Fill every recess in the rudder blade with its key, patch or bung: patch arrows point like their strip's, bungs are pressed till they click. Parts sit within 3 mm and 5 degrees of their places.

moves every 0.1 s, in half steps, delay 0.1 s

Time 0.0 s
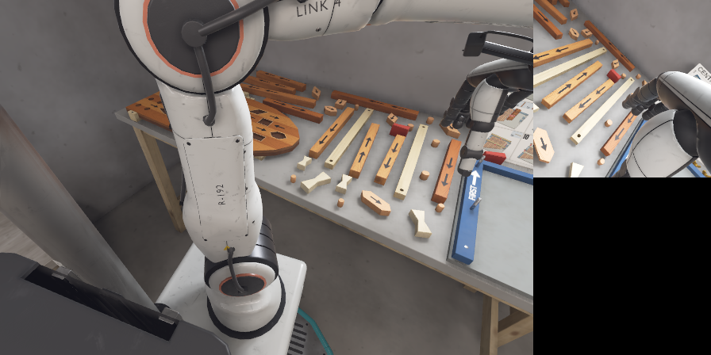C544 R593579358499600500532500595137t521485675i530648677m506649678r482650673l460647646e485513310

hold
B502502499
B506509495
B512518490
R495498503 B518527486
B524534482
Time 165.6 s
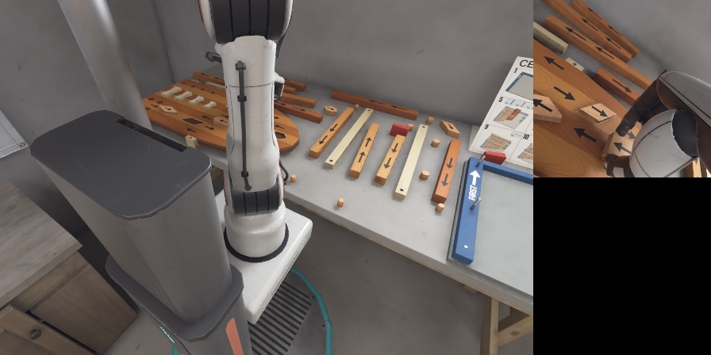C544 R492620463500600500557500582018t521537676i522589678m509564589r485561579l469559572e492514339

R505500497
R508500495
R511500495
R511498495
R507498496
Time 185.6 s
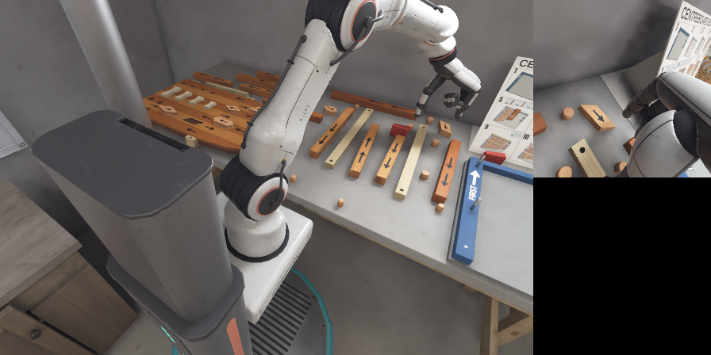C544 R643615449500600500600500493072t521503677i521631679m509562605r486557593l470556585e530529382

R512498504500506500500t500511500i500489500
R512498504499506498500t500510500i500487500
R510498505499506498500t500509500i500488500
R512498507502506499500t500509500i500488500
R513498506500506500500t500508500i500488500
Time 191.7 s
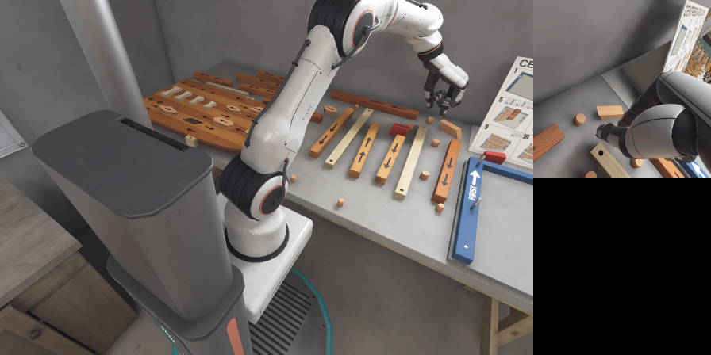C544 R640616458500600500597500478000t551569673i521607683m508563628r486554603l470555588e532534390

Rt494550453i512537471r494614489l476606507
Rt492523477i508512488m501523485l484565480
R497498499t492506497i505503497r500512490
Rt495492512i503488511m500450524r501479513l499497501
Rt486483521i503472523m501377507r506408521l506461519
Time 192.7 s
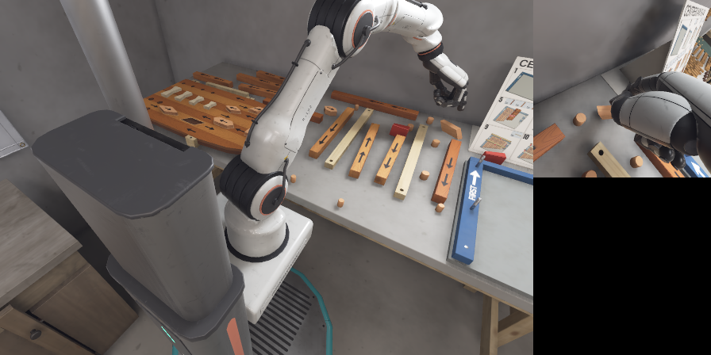C544 R640616458500600500597500477000t549616633i541662670m508557600r486551596l466550595e532534390

Rt500496502r500502493l501502494
R501498497500498500500t500496502
R506498494501496502500r500501497
R515500490502490506500t499499500
R526506485503484512500
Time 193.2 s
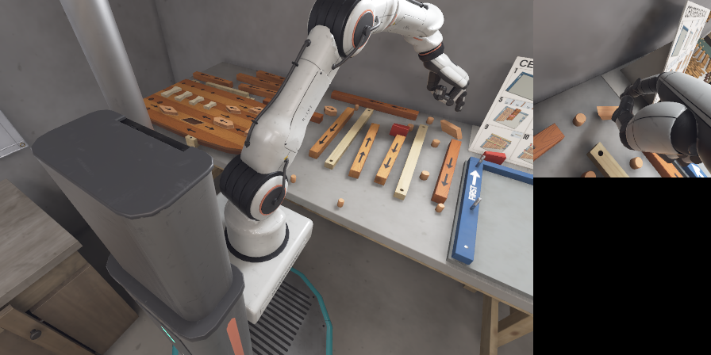C544 R641616457499600500598501479000t547611634i541656672m508557591r486553584l469553577e533534389

R532514484504482514500
R531524485504482514500
R521522489502488511500
R510514494502494506500
R501504497
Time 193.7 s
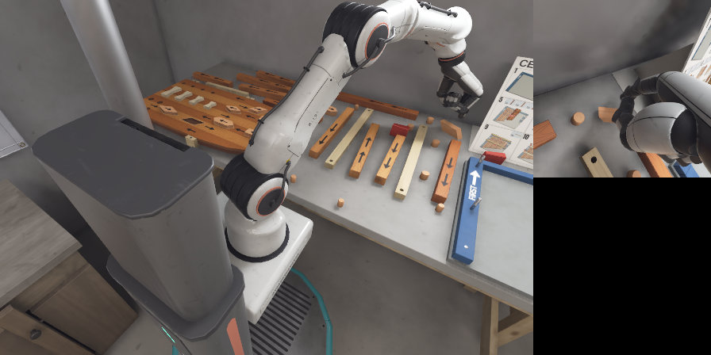C544 R647620454488599501599512493000t546611634i541656672m508557591r486553584l469553577e541539388

hold
hold
hold
R498502501
R499506503
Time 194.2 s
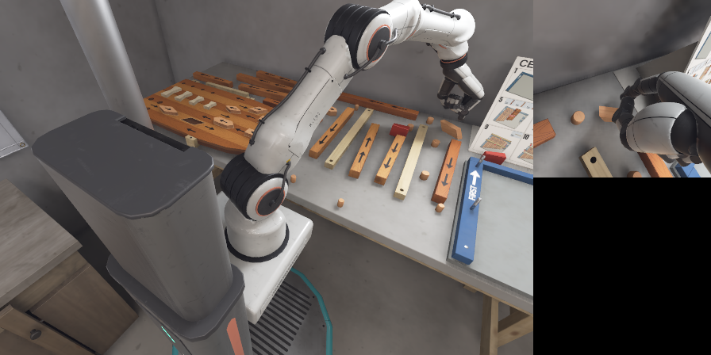C544 R648622454486599501599514495000t546611634i541656672m508557591r486553584l469553577e541539388

R499508503
R498508501
R497508499
R497510499500502500500
R499510498
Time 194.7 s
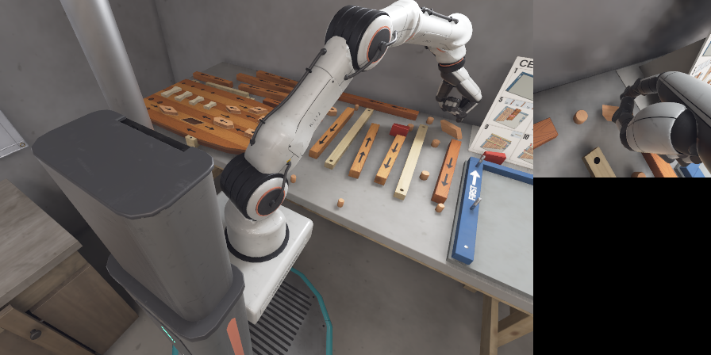C544 R648624454486599501599514494000t546611634i541656672m508557591r486553584l469553577e542540389

R499510498
R499508498
R497508499
R496508498
R493504497
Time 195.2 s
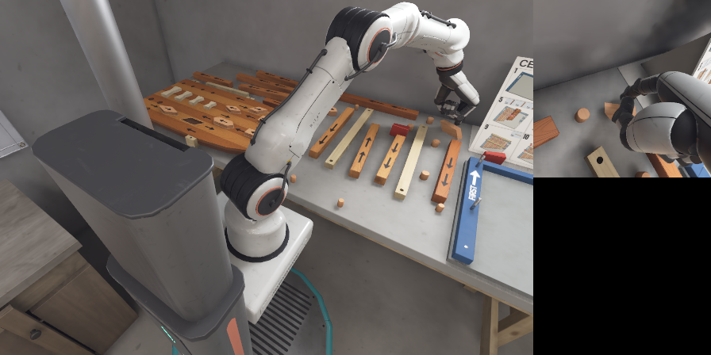C544 R648628454486599501599514494000t546611634i541656672m508557591r486553584l469553577e542541389

R492498495
R490496495
R490496495
R490498495
R491498494
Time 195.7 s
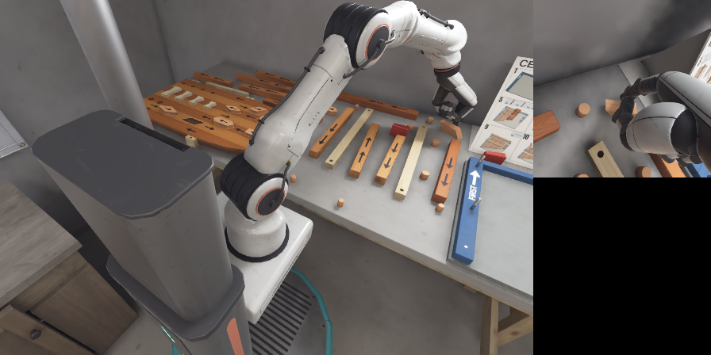C544 R646628453486599501599514494000t546611634i541656672m508557591r486553584l469553577e541539388

R491498494
R490496495
R490496495
R490496495
R488496493
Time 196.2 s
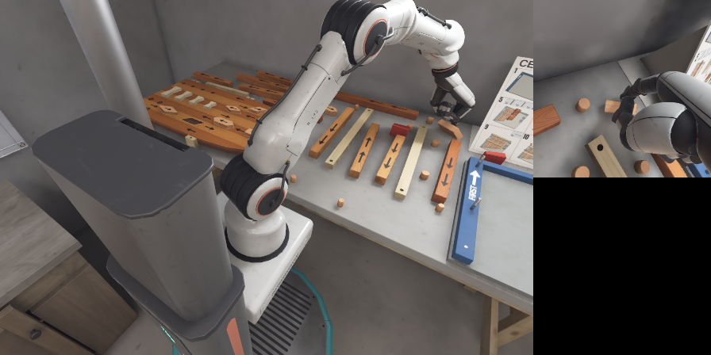C544 R644628452486599501599514494000t546611634i541656672m508557591r486553584l469553577e539537387

R488492493
R488492493
R492496495
R496498498
hold
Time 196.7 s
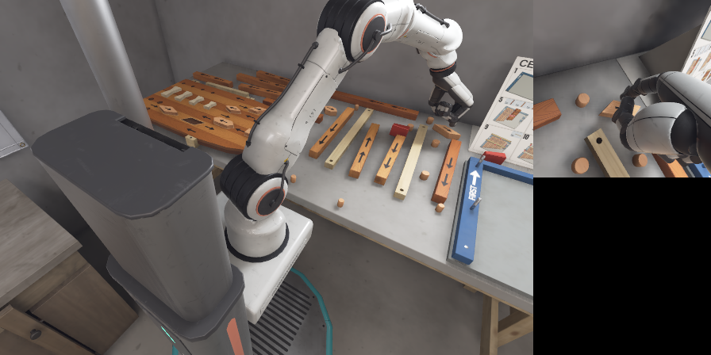C544 R641627451486599501599514494000t546611634i541656672m508557591r486553584l469553577e537535386

hold
R499492498
R499484498
R500478496
R501476494
R509482487
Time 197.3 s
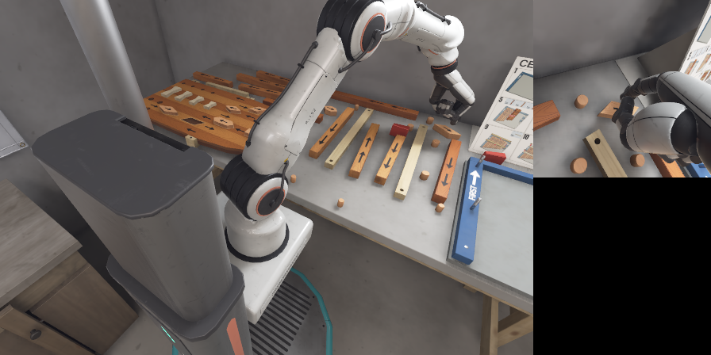C544 R641624451486599501599514494000t546611634i541656672m508557591r486553584l469553577e536534385

R514492481
R516500480
R515500483
R509498487
hold
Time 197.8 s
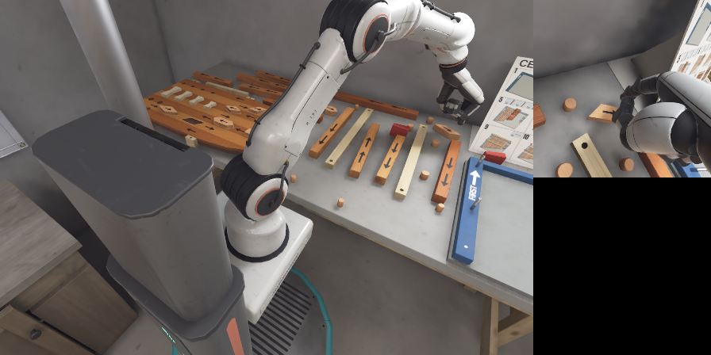C544 R645622447486599501599514494000t546611634i541656672m508557591r486553584l469553577e538535384

R499496498
hold
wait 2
R498500501
R499504503
R499508503
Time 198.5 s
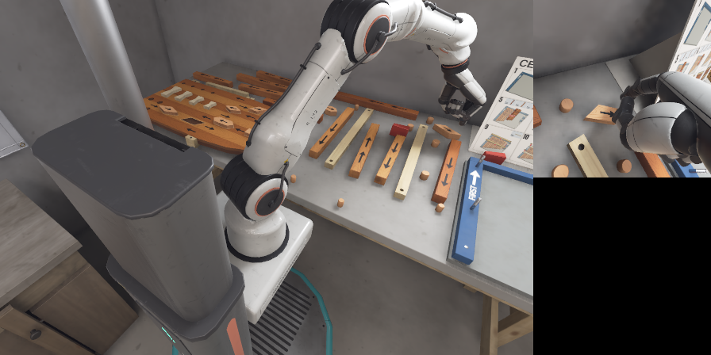C544 R646623446486599501599514494000t546611634i541656672m508557591r486553584l469553577e538535384

R498508501
R497508499
R497508499
R499510498
R499510498
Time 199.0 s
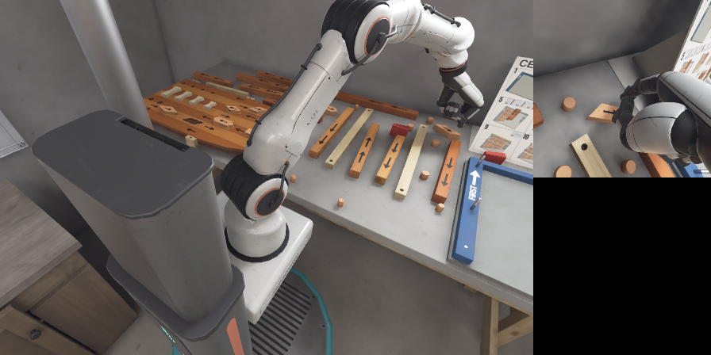C544 R646625447486599501599514494000t546611634i541656672m508557591r486553584l469553577e539535384

R499508498
R497508499
R497508499
R499508498
R499508498
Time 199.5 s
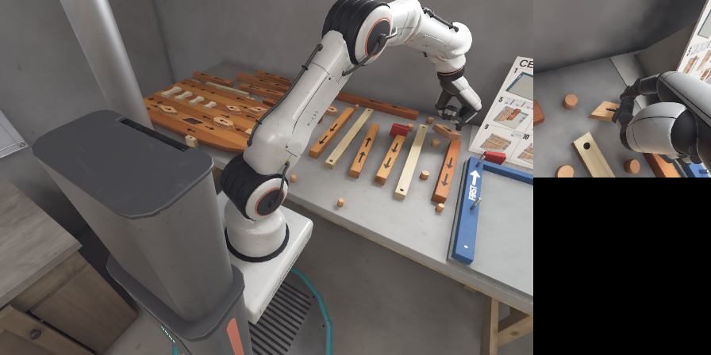C544 R646628447486599501599514494000t546611634i541656672m508557591r486553584l469553577e539536385

R499508498
R497506499
R497506499
R496506498
R494504494
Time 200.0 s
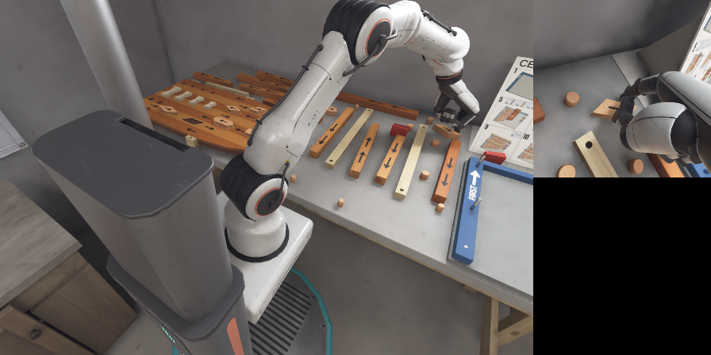C544 R646631447486599501599514494000t546611634i541656672m508557591r486553584l469553577e539536385

R491498494
R490496495
R490498495
R491500494
R491498494
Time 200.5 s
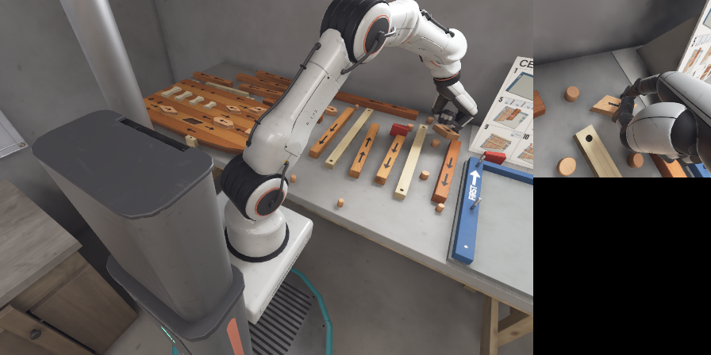C544 R644631446486599501599514494000t546611634i541656672m508557591r486553584l469553577e538535384

R491496494
R488498493
R488498493
R490498495
R490498495
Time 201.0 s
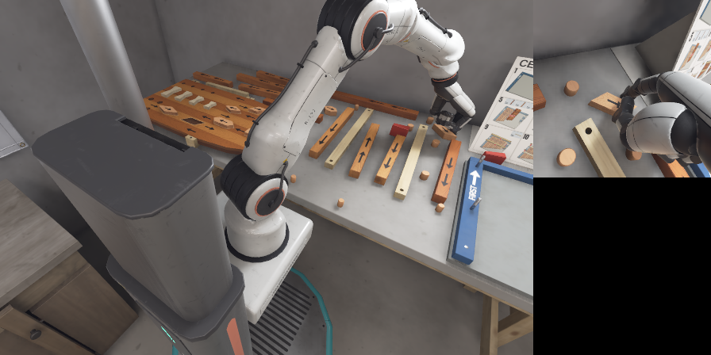C544 R642631444486599501599514494000t546611634i541656672m508557591r486553584l469553577e536533383

R490498495
R491496494
R491498494
R495500496
hold
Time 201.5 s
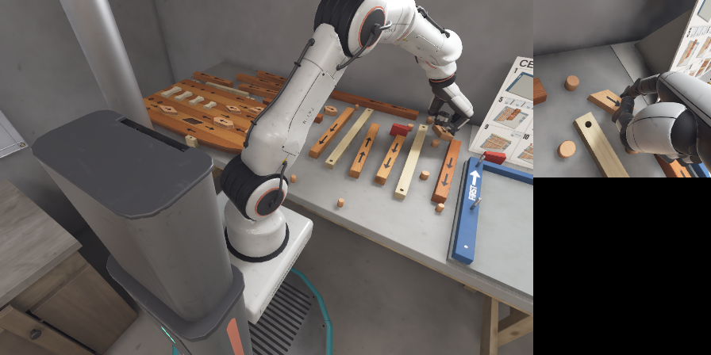C544 R639631443486599501599514494000t546611634i541656672m508557591r486553584l469553577e534531382

hold
hold
R500496500
R502494499
R500492500
R499488498
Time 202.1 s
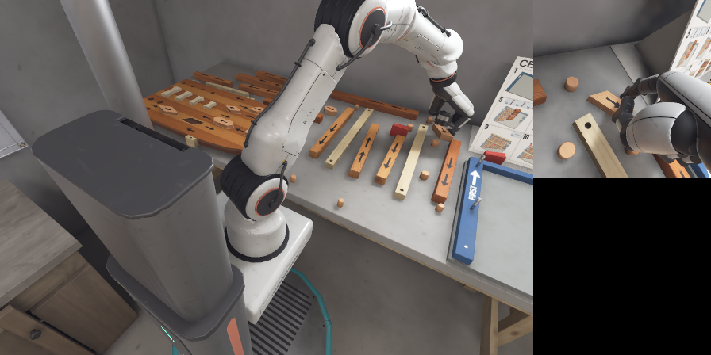C544 R640631443486599501599514494000t546611634i541656672m508557591r486553584l469553577e535532382

R497476499
R499462498
R499456498
R499460498
R497474499
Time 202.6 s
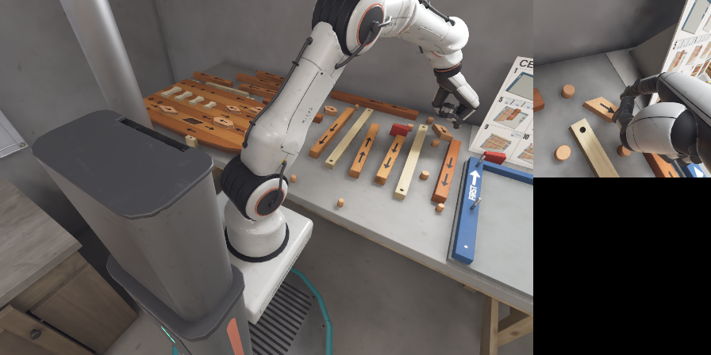C544 R640624443486599501599514494000t546611634i541656672m508557591r486553584l469553577e533530381

R500484500
hold
R499496498
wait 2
R497490499
R497482499501500497500
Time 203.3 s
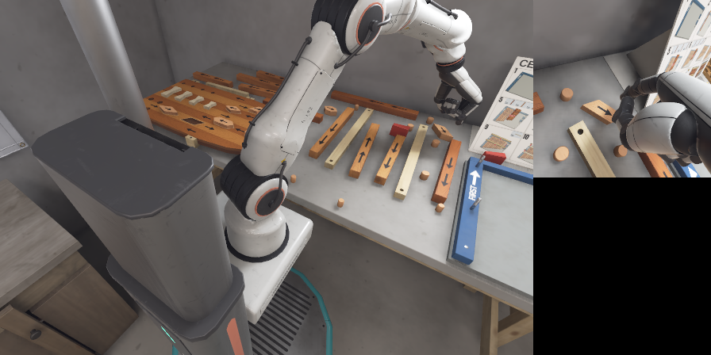C544 R640620443486599501599514494000t546611634i541656672m508557591r486553584l469553577e533530380

R497474499500500493500
R496474498499500491500
R494482499498500489500
R493494500500500488500
R494498502500500488500
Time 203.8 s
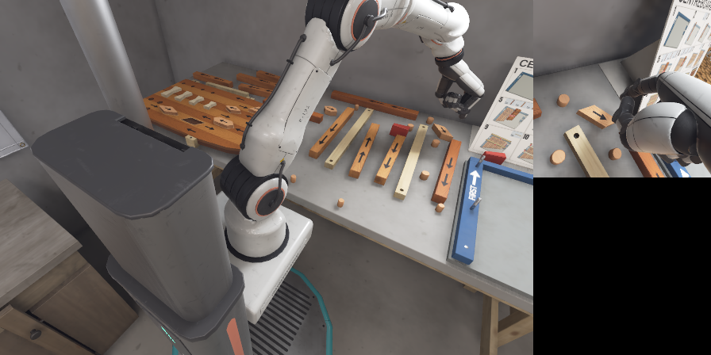C544 R640615443492600500600508494000t546611634i541656672m508557591r486553584l469553577e529527379

R494498502499500491500
R496498500498500494500
R496498498500500496500
hold
hold
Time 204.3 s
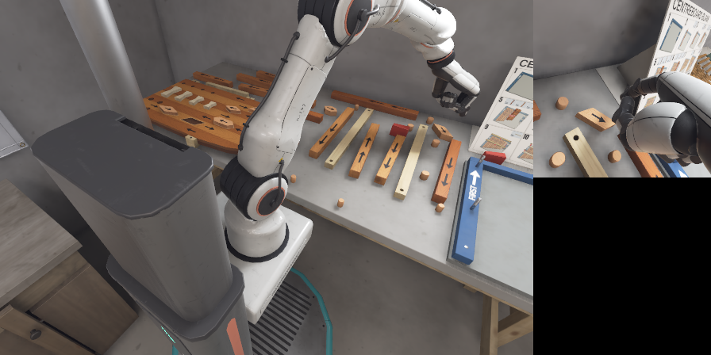C544 R639615444500600500600500494000t546611634i541656672m508557591r486553584l469553577e526526378

hold
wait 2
Rt500491511i497499501m500500501
Rt496464533i490497503m500501505r500501501
Rt487412544i487492504m501501508r500501502l501501502
Rt482401530i485492503m501504511r500502506l501501504
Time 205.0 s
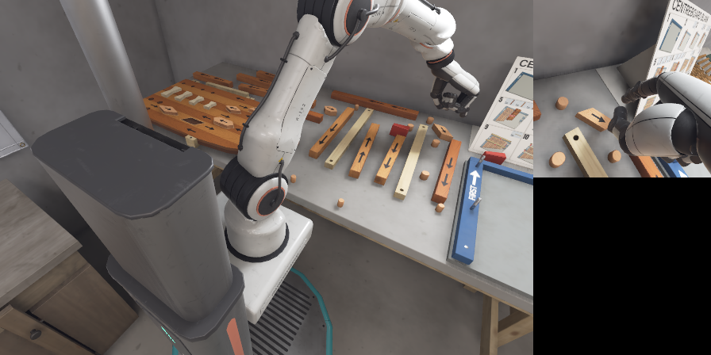C544 R639615444500600500600500494000t544587659i534655674m508557594r486554584l469553578e526525378

Rt482425509m501504509l502501504
Rt488461497i495499500m500503506
Rt493480496r500501502l500501502
Rt497487497r500501502l500501502
Rt498499499i499497501r500502504l500501502
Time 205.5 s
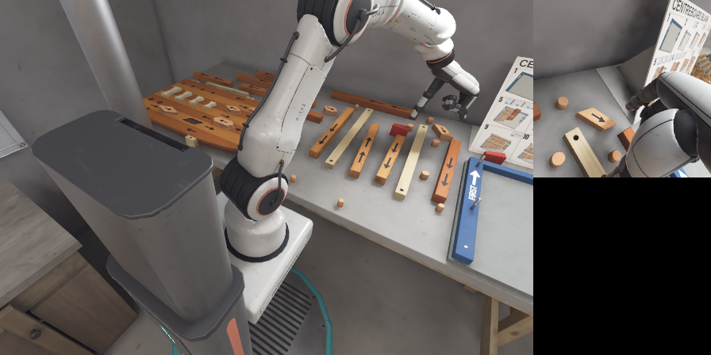C544 R639615444500600500600500494095t522489677i522649676m509561605r486556590l470554583e526526378

Rt499509501i499492502
R500498500t500514501i500489502
Ri500489501
Ri500489500
Ri500490500
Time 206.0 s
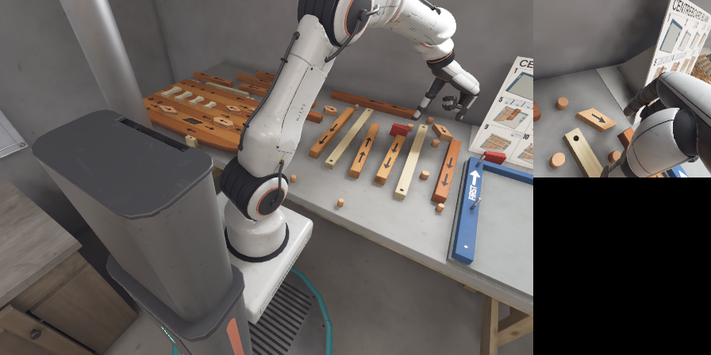C544 R639615444500600500600500494076t522501679i521634679m509561605r486557594l470555584e526526378

Rt499501498i500490499
Rt500508500i500490500
Rt500512500i500489500
Rt500511500i500488500
Rt500510500i500489500
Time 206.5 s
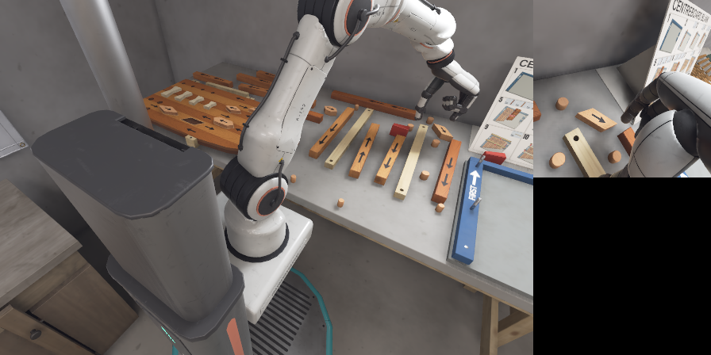C544 R639615444500600500600500494058t521510677i521617678m509561605r486557594l470555584e526526378

Rt500510500i500488500
Rt500510500i500495500
Rt500510500i500495500
Rt500504500i500499500
Ri500493499m500500499r500500499
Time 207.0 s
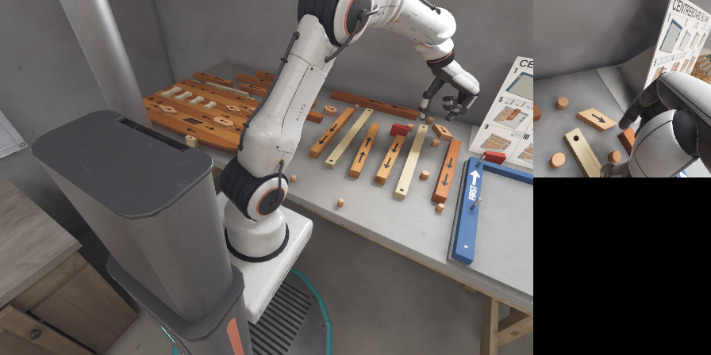C544 R639615444500600500600500494036t521526677i521604678m509561605r486557594l470555584e526526378

Rt500501500i500498500m500501500r499500500
Rt500502500
Rt500508499i500495499m500500499r500500499l501501499
Rt500503500i499500500m500500501r500500501l501500500
Rt500503500i500498500m500500501r501500500
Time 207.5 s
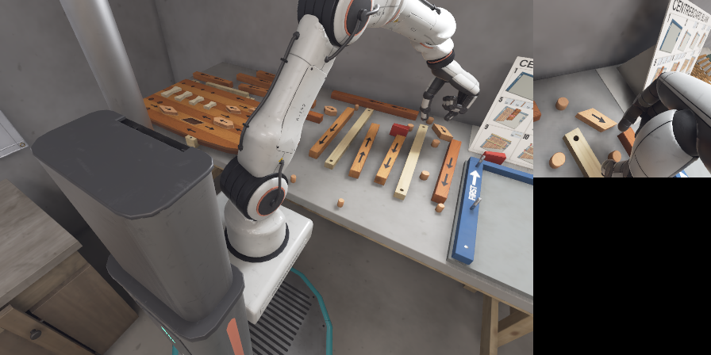C544 R639615444500600500600500494032t521529677i522601678m509562605r486557593l470555584e526526378

R503498501t500500501i500503500r500500501l500500501
R506498501
R508498502
R509496503500498500500t500500499
R510498505
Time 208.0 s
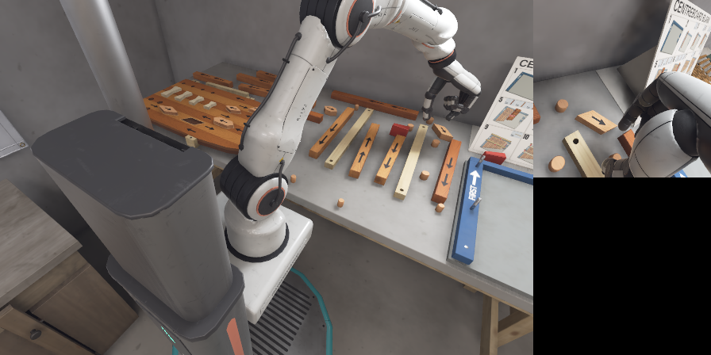C544 R640615444500600500600500494030t521531677i522602678m509562605r486557594l470555585e527526379

R509498503
R509498503
R509498503
R509498503
R509498503
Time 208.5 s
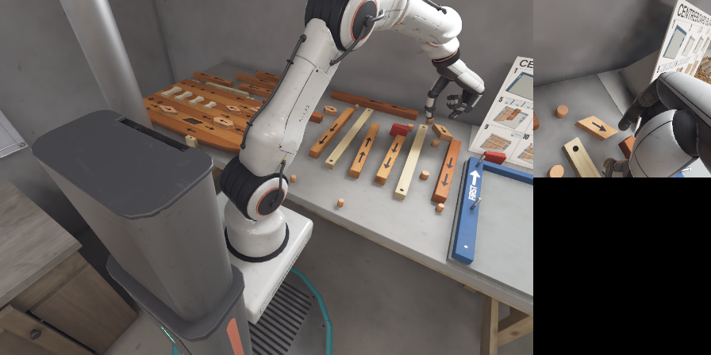C544 R643615446500600500600500495030t521531676i522602678m509562605r486557594l470555585e530528381

R509498503
R510498505
R509496503502498499500
R509498503
R509498503
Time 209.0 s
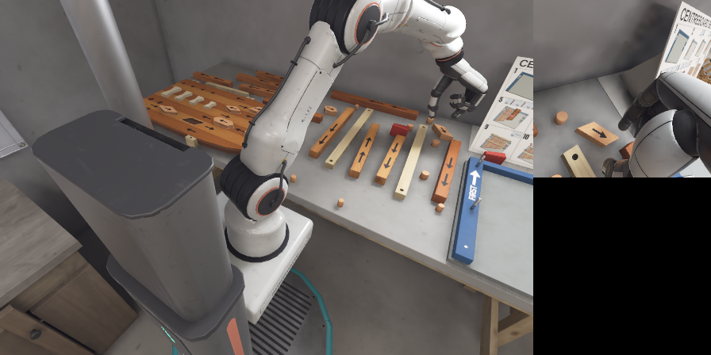C544 R647615447500600500600500495030t521531676i522602678m509562605r486557594l470555585e532530382

R509500503
R509498503
R510496505
R509498506
R508498505
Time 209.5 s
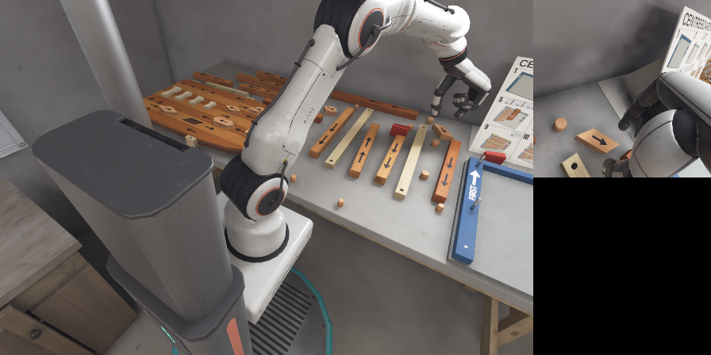C544 R650615449500600500600500495030t521531676i522602678m509562605r486557594l470555585e535532383

R509496503
R509498503
R509500503500498500500
R509500503
R509508503
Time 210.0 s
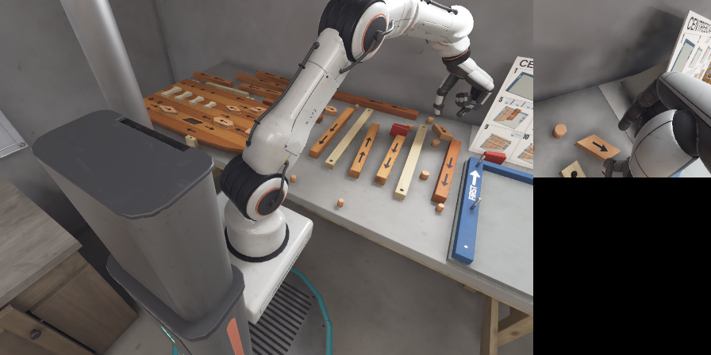C544 R653615450500600500600500496030t521531676i522602678m509562605r486557594l470555585e537535385

R508522505
R508536505
R507538503
R503528501
R499514498
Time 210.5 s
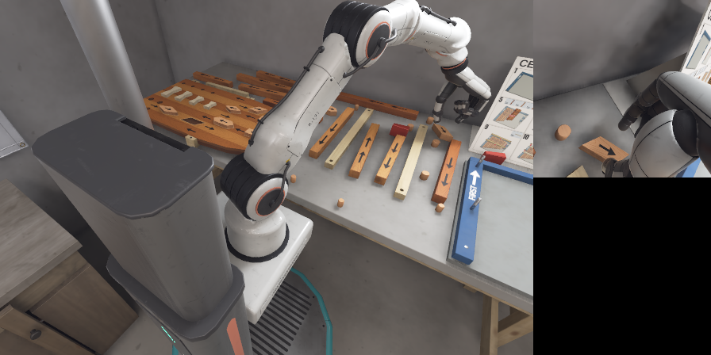C544 R655622452500600500600500496030t521531676i522602678m509562605r486557594l470555585e540538387

R499504498
R499500498
hold
hold
R497506499t500504500i500497500
R497518499
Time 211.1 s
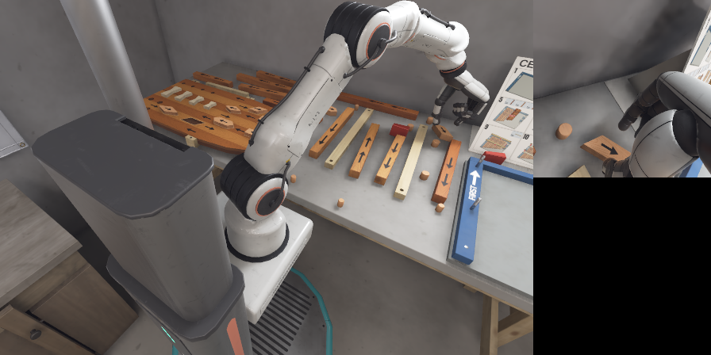C544 R656625452500600500600500496030t521531676i522602678m509562605r486557594l470555585e541538387

R499528498i500497500
R500530500t500503500i500497500
R499524498i500497500
R497516499t500503500i500497500
Rt499503500i499497500
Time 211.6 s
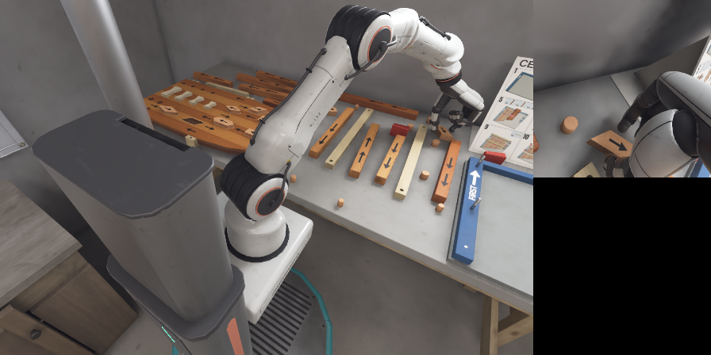C544 R656631452500600500600500496023t522536676i522598678m509562605r486557594l470555585e542540388

Ri499497500
Rt500503500i500496500
R499498498t500503500i500496500
Rt500503500i500496500
Rt500503500i500496500
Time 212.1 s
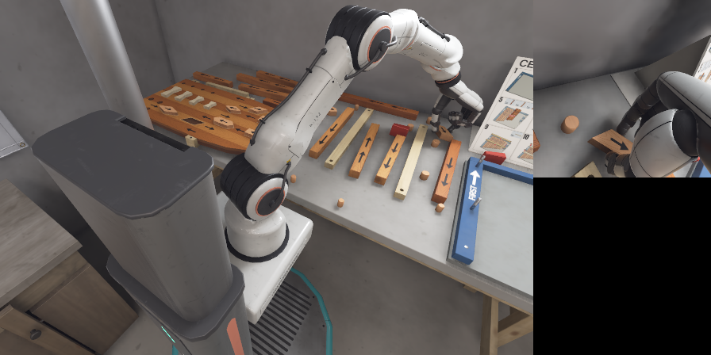C544 R656632452500600500600500496015t521541676i522593678m509562605r486557594l470555585e542540388

Rt500503500i500496500
Rt500499500i500499500
Rt500504499i500495498m500500498r500500498l500500499
Rt501510498i501490497m500499495r500500496l501500496
Rt501513497i501488497r500500496l501501496
Rm500500495r500500496l501501496
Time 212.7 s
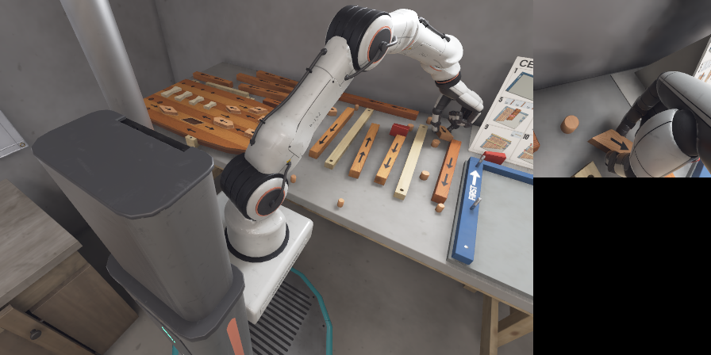C544 R656632452500600500600500496012t521543676i522589677m509562602r486557591l470556582e542540388

Rt501513497i502488497m500500495r500500496l501501496
Rr500500496
R499496498m500500496r500501496l500501497
R499488498m500500496r500501496l500501497
R497476499
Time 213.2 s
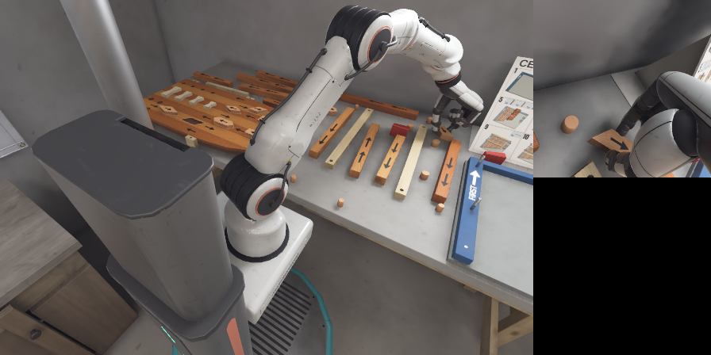C544 R656632452500600500600500496011t521543676i522589678m509562596r486557586l470557577e542540388

R494454499m500500496r499501496l500501497
R490438499
R471434500500496500500m500501497r499501497l500501498
R446446501500492500500m500502498r500502498
R418468502500490500500
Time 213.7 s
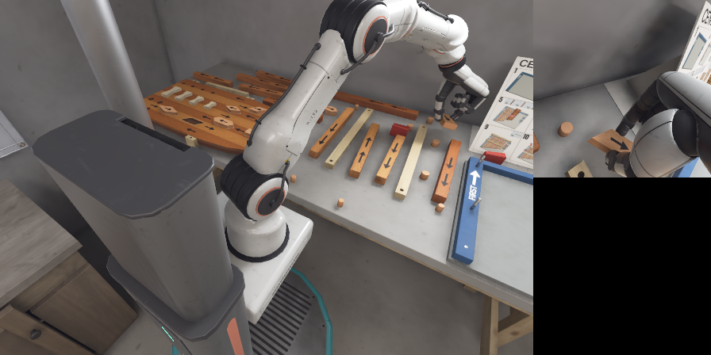C544 R651619452500600500600500498012t521543676i522589678m510562590r486559580l469559573e538536386

R400486503498488501500
R392496503498486501500
R391498504499486503500
R391500504499486503500
R392500503499486503500
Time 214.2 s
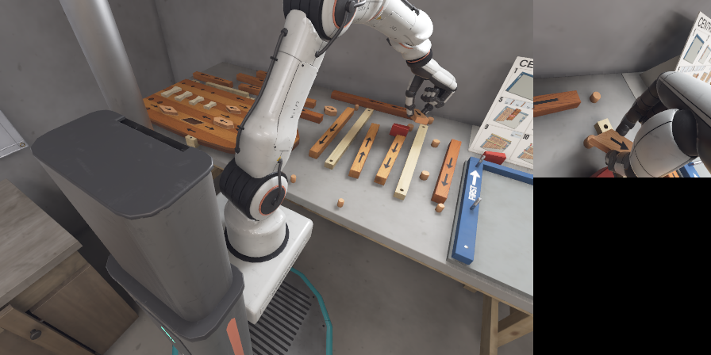C544 R624616453501600500599499510012t521543676i522589678m510564589r486560580l469559572e520523377

R390500502499486503500
R390500502499486503500
R391500504499486503500
R391500504499486503500
R391500504499486503500
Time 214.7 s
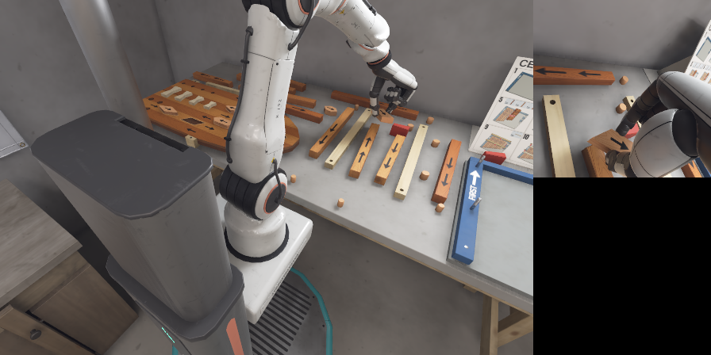C544 R594616455502600500597498523012t521543676i522589678m510564589r486560580l469559572e504516367

R391500504499486506500
R392498503499486506500
R392500503499484503500
R391500504499484503500
R391500504500486504500
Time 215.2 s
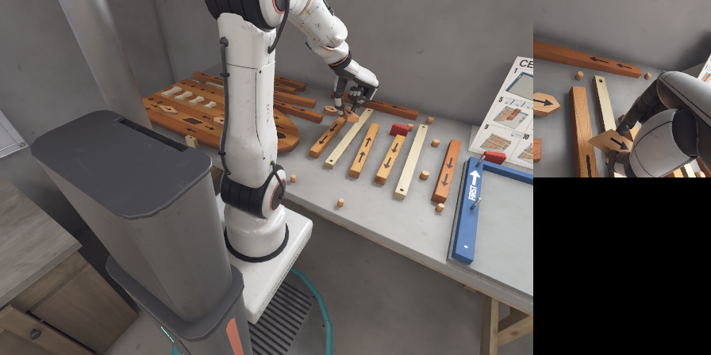C544 R568616456502600500594498535012t521543676i522589678m510564589r486560580l469559572e493513354

R391500504499486506500
R391500504498486504500
R391500504499484503500
R392500505500484504500
R391500504499486506500
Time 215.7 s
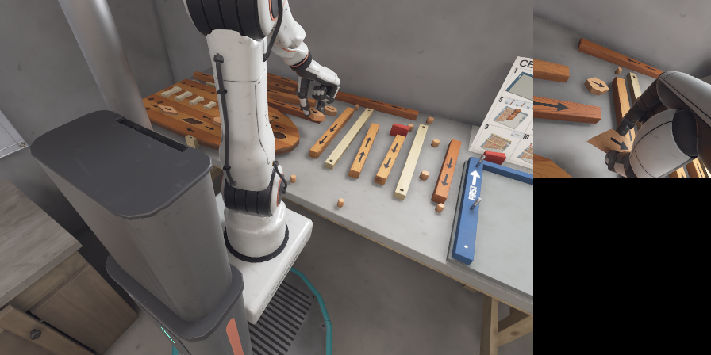C544 R535616457502600501587498549012t521543676i522589678m510564589r486560580l469559572e489513343

R392500505498486504500
R392500505498484504500
R392500505499484506500
R393500504499486506500
R391500504499486506500
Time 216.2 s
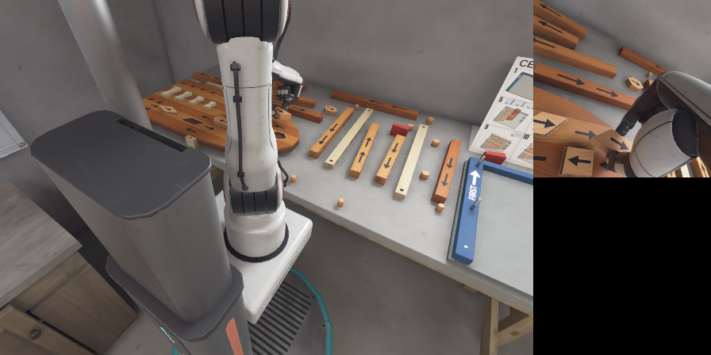C544 R505616459502600501580498560012t521543676i522589678m510564589r486560580l469559572e492514339

R392500505498484504500
R392500505499484503500
R392500505499486503500
R391500504499486506500
R392500505499484506500
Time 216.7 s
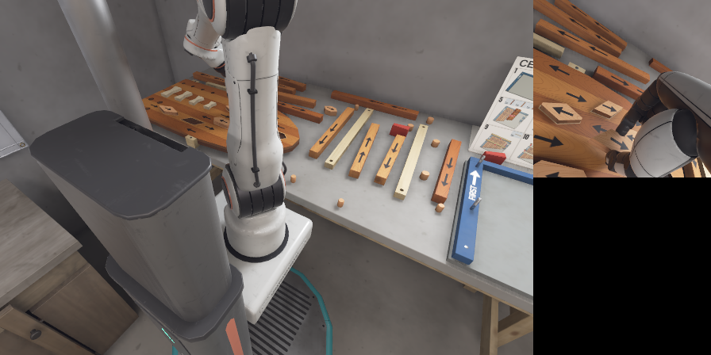C544 R476616460502600501571498570012t521543676i522589678m510564589r486560580l469559572e493513344

R392498505498484504500
R389498505499486503500
R392498505499486503500
R393500504498484504500
R396502505498486504500
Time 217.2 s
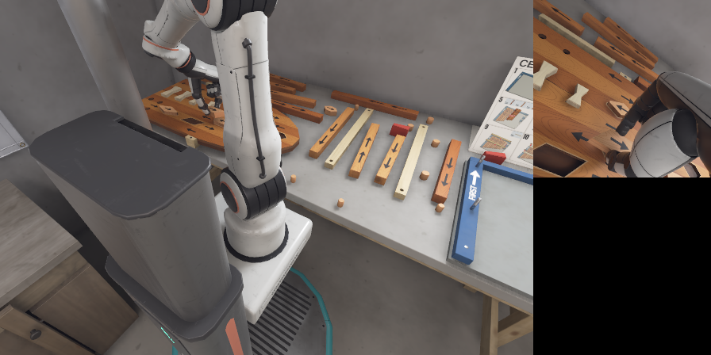C544 R446616462502600500561498579012t521543676i522589678m510564589r486560580l469559572e488513354

R412512504500488504500
R433520503500490504500
R461518502
R482510502
R498504501
